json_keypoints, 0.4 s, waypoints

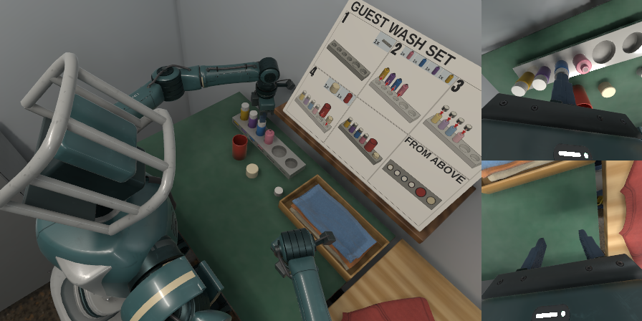R 327 -275 122, 17 0 -99, 0 -100 0, 64. L 608 175 105, 0 0 -100, -53 -85 0, 0. Base. Camera 41 -383 939, 38 45 -81, 79 -61 4
{"right": {"points": [306.2, -275.4, 239.8, 326.5, -232.7, 121.8, 326.6, -316.9, 121.4]}, "left": {"points": [607.2, 175.2, 224.9, 602.3, 166.2, 104.9, 613.0, 183.1, 104.8]}, "base": [0.0, 0.0, 0.000]}

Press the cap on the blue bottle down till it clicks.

{"right": {"points": [307.8, -275.0, 239.8, 327.9, -232.3, 121.7, 328.0, -316.6, 121.4]}, "left": {"points": [606.3, 175.7, 237.2, 596.5, 160.5, 117.3, 615.2, 190.0, 117.1]}, "base": [0.0, 0.1, 0.000]}
